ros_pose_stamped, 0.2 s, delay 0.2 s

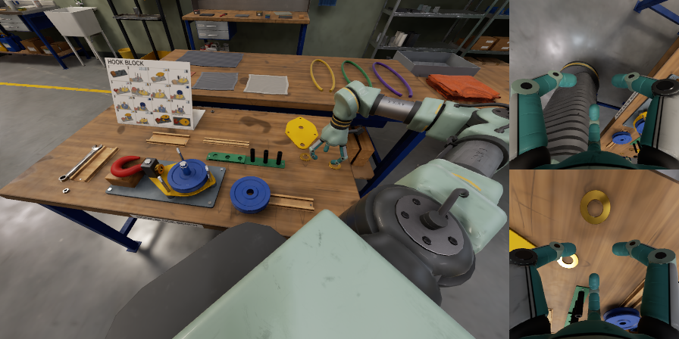R 293 -551 880, 0 0 -100, -52 85 0, 59, tips 0 -37 140, 33 19 140, -33 19 140. L 414 408 1056, 0 0 -100, 100 9 0, 57, tips 0 36 138, 32 -18 138, -32 -18 138. Base. Head -37 50. Camera 85 -47 1360, 51 -39 -77, -60 -80 0
right_pose: {position: {x: 0.2929, y: -0.5508, z: 0.8799}, orientation: {x: -0.272, y: 0.962, z: 0.002, w: 0.001}}
right_gripper: {position: 0.0591}
right_thumb: {thumb_x: 0.0000, thumb_y: -0.0375, thumb_z: 0.1397}
right_index: {index_x: 0.0326, index_y: 0.0188, index_z: 0.1398}
right_middle: {middle_x: -0.0326, middle_y: 0.0188, middle_z: 0.1397}
left_pose: {position: {x: 0.4142, y: 0.4083, z: 1.0556}, orientation: {x: 0.674, y: 0.739, z: -0.002, w: 0.001}}
left_gripper: {position: 0.0569}
left_thumb: {thumb_x: 0.0000, thumb_y: 0.0363, thumb_z: 0.1379}
left_index: {index_x: 0.0318, index_y: -0.0180, index_z: 0.1381}
left_middle: {middle_x: -0.0318, middle_y: -0.0179, middle_z: 0.1377}
base: {forward: 0.0000, left: 0.0000, turn_left: 0.000}
head: {pan: -0.646, tilt: 0.871}

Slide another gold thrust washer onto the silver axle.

right_pose: {position: {x: 0.2599, y: -0.6070, z: 0.8640}, orientation: {x: -0.129, y: 0.992, z: 0.001, w: -0.001}}
right_gripper: {position: 0.0597}
right_thumb: {thumb_x: 0.0000, thumb_y: -0.0384, thumb_z: 0.1400}
right_index: {index_x: 0.0328, index_y: 0.0190, index_z: 0.1399}
right_middle: {middle_x: -0.0333, middle_y: 0.0192, middle_z: 0.1397}
left_pose: {position: {x: 0.4143, y: 0.4082, z: 1.0556}, orientation: {x: 0.673, y: 0.739, z: -0.002, w: 0.001}}
left_gripper: {position: 0.0566}
left_thumb: {thumb_x: 0.0000, thumb_y: 0.0363, thumb_z: 0.1380}
left_index: {index_x: 0.0318, index_y: -0.0181, index_z: 0.1382}
left_middle: {middle_x: -0.0324, middle_y: -0.0178, middle_z: 0.1379}
base: {forward: -0.0001, left: 0.0000, turn_left: 0.000}
head: {pan: -0.645, tilt: 0.871}
